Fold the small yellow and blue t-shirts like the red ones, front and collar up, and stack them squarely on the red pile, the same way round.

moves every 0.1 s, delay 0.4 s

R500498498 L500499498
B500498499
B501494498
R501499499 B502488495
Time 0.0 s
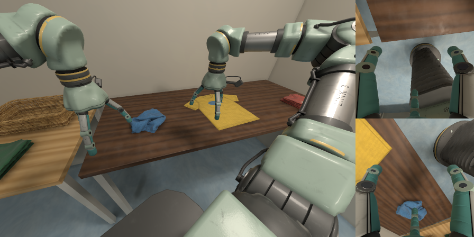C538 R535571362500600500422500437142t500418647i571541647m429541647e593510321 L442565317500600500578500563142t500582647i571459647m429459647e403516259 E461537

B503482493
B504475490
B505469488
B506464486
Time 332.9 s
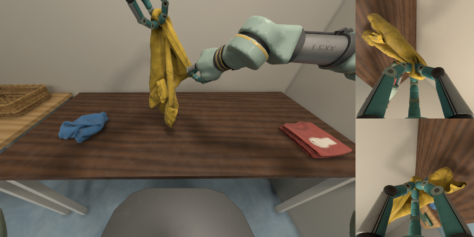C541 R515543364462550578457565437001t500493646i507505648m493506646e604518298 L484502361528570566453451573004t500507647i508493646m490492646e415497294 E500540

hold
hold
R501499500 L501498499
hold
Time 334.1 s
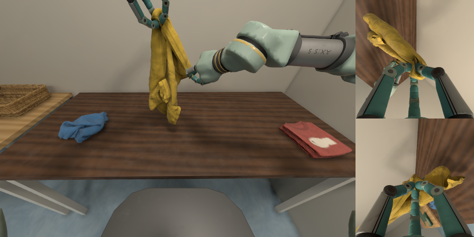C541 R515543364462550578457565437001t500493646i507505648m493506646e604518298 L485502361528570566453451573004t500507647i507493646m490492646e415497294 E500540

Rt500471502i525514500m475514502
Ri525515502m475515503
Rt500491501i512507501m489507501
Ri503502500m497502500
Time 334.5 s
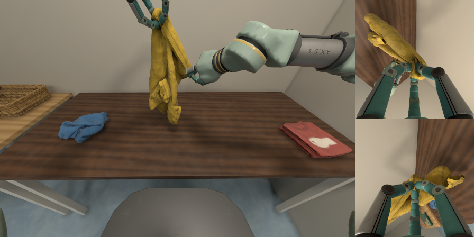C541 R515543364462550578457565437010t500485644i510505644m489506643e604518298 L485502361528570566453451573004t500507647i507493646m490492646e415497294 E500540

Rt500501500m501499500
hold
hold
R500498499
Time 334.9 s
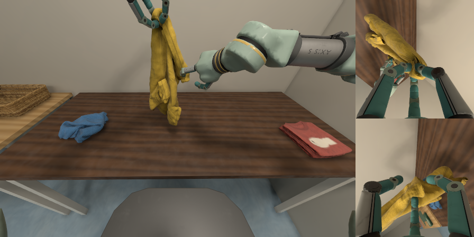C541 R515543364462550578457565437059t500463647i532519647m467519647e604518298 L485502361528570566453451573004t500507647i507493646m490492646e415497294 E500540

R501497499
R502496498
R503496497
R506495494
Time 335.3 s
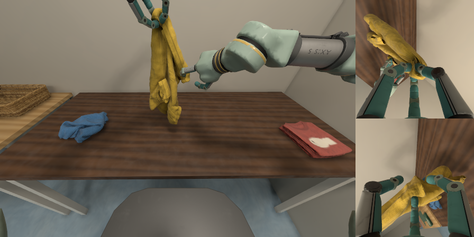C541 R515543364462550578457565437057t500464647i532518647m468518647e604518298 L485502361528570566453451573004t500507647i507493646m490492646e415497294 E500540

R509493491
R512491487
R515491482
R517491476
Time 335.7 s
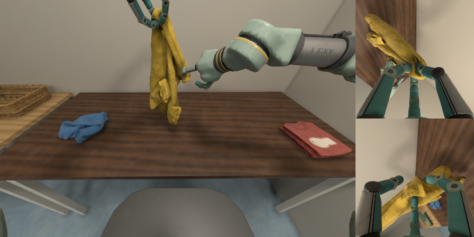C541 R516542363462550578457565437057t500464647i532518647m468518647e605518297 L485502361528570566453451573004t500507647i507493646m490492646e415497294 E500540

R519492470
R518494465e519497479
R516497463e518497478
R512500463
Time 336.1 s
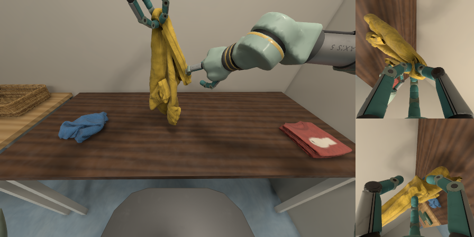C541 R521540358462550578457565438057t500464647i532518647m468518647e610518292 L485502361528570566453451573004t500507647i507493646m490492646e415497294 E500540

R510503464
R507504470
R504504475
R502504483
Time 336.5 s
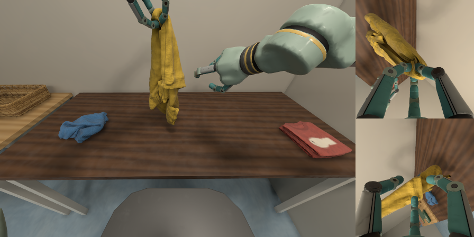C541 R526538348462550578457566438057t500464647i532518647m468518647e615517287 L485502361528570566453451573004t500507647i507493646m490492646e415497295 E500540

R500503488
hold
hold
L499499498
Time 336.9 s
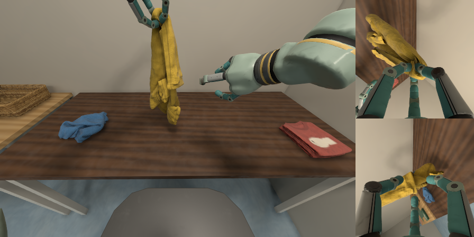C540 R529540337462550578457565438057t500464647i532518647m468518647e620517281 L485502361528570566453451573004t500507647i507493646m490492646e415497295 E500540

hold
hold
hold
hold
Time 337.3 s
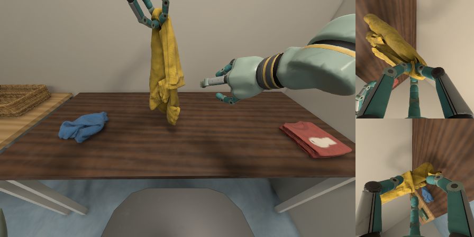C541 R529541336462550578457565437057t500464647i532518647m468518647e620517281 L485502361528570566453451573004t500507647i507493646m490492646e415497295 E500540

hold
R498499498
hold
hold
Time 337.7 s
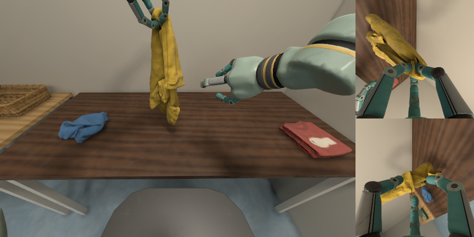C541 R529541336462550578457565437057t500464647i532518647m468518647e620517281 L485502361528570566453451573004t500507647i507493646m490492646e415497295 E500540

hold
hold
hold
hold
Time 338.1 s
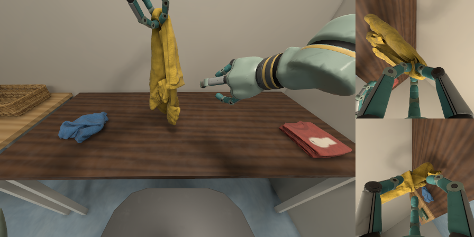C541 R529541336462550578457565437057t500464647i532518647m468518647e620517281 L485502361528570566453451573004t500507647i507493646m490492646e415497295 E500540

hold
hold
hold
hold
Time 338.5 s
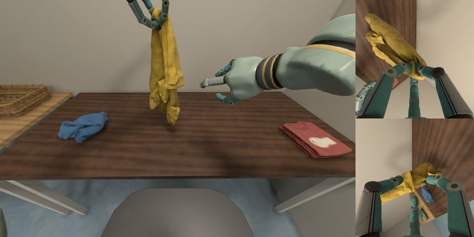C541 R529541336462550578457565437057t500464647i532518647m468518647e620517281 L485502361528570566453451573004t500507647i507493646m490492646e415497295 E500540

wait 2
R497501502501499500500t500507500i494497500m506497500 L499497501
R494503505502498500500t500512500i490494500m511494500 L499495503
R490506510503496501500t500505500i493496500m507496500 L499492506
R486508514504494502500t500509497i489493496m511493496 L500490508
R483510516505493502500t500503500i497498500m503498500 L500488510
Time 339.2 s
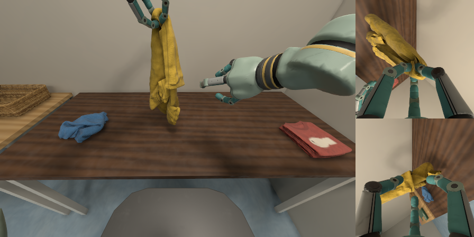C541 R529541336462550578457565437056t500465647i532518647m469518647e620517281 L485502361528570566453451573004t500507647i507493646m490492646e415497295 E500540

R482510517505493503500t500507498i492495497m508495497e495517517 L499487511
R480509518506493503500t500515494i482490491m518490491e494516517 L499487512
R480508519506493503500t500498501i501501501m498501501 L499487512
R478507518505493504500i507504504 L499487512
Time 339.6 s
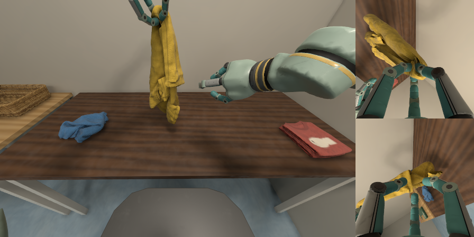C541 R525543340458547578460567438031t500476645i520512645m480511645e619521286 L485499364528570565453451573004t500507647i507493646m490492646e418496295 E500540

R478506518504494506500t500491504 L499487511
R478505518502496509500m495503502 L499487512
R478504518500498512500 L500487511
R477503518499499515500 L500487511
